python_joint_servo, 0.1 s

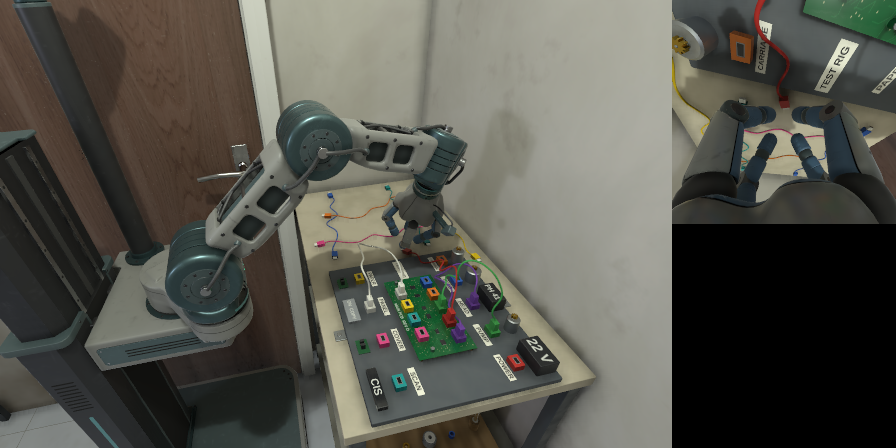R joints 54 -60 40 76 -43 60 -105, 583 51 57, -7 33 -94, -85 47 23, 36, tips 0 -28 158, 28 0 158, 0 27 157, -28 0 158. Torso joints 544. Base. Camera 295 -598 562, 14 82 -56, 98 -20 -5
arm.servo_j([0.940, -1.046, 0.692, 1.323, -0.743, 1.044, -1.840])
arm.gripper.move(0.036)
arm.move_thumb(0.000, -0.028, 0.158)
arm.move_index(0.028, 0.000, 0.158)
arm.move_middle(0.000, 0.027, 0.157)
arm.move_ring(-0.028, 0.000, 0.158)
torso.move(0.544)
base.move(0.000, 0.000, 0.000)

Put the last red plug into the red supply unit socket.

arm.servo_j([0.934, -1.038, 0.712, 1.317, -0.741, 1.043, -1.852])
